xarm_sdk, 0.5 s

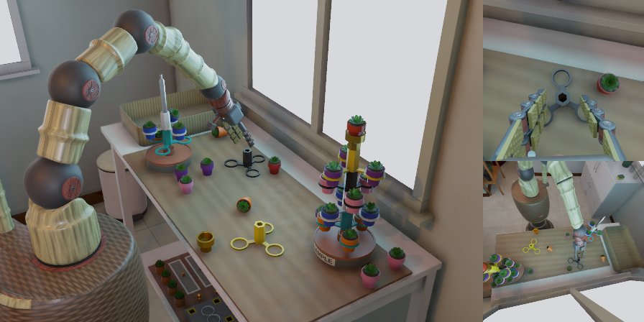R 815 59 129, 48 -6 -87, -12 -99 0, 54. Base. Camera -475 -963 992, 68 54 -50, 62 -79 -2
arm.set_servo_cartesian([814.9, 59.4, 129.0, 179.9, -29.2, -6.7])
arm.set_gripper_position(346)
base.move(0.0, 0.0, 0.0)

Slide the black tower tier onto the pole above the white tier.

arm.set_servo_cartesian([813.7, 58.6, 113.5, 180.0, -29.4, -5.6])
